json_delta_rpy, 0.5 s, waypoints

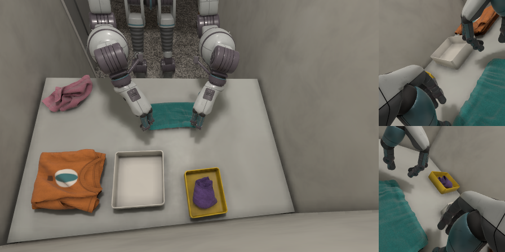R 663 -82 88, 8 -2 -100, 87 49 6, 38, tips 21 29 153, 30 87 155, 6 86 154. L 677 149 87, 8 2 -100, -87 48 -6, 38, tips 21 -29 153, 30 -86 155, 6 -87 154. Base. Camera 1035 -42 822, -40 18 -90, 14 98 13

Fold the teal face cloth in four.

{"right": {"position": {"x": 15.0, "y": 28.9, "z": -11.5}, "rotation": {"roll": 1.4, "pitch": 1.9, "yaw": 33.2}, "grip": 0.31, "thumb": {"thumb_x": 0.2, "thumb_y": 0.1, "thumb_z": 0.0}, "index": {"index_x": 0.0, "index_y": -0.1, "index_z": 0.0}, "middle": {"middle_x": 0.1, "middle_y": 0.1, "middle_z": -0.2}}, "left": {"position": {"x": 6.5, "y": -17.2, "z": -6.4}, "rotation": {"roll": -1.3, "pitch": 1.9, "yaw": -33.6}, "thumb": {"thumb_x": -0.1, "thumb_y": 0.0, "thumb_z": 0.0}, "index": {"index_x": -0.1, "index_y": -0.4, "index_z": -0.2}, "middle": {"middle_x": 0.0, "middle_y": -0.1, "middle_z": 0.0}}}
